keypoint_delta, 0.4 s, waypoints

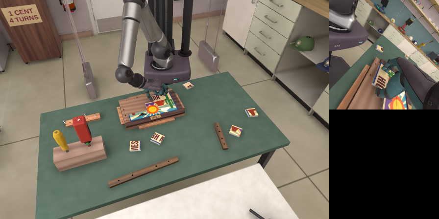R -41 785 847, 18 98 6, 93 -19 32, 58, tips 15 10 124, 24 83 125, 6 84 125, -10 40 66, -21 39 59. Base. Camera 1675, 0 73 69, 100 0 0

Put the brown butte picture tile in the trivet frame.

R546477478481496500487508485t500501500i500500500m500500500r500500500l500500499
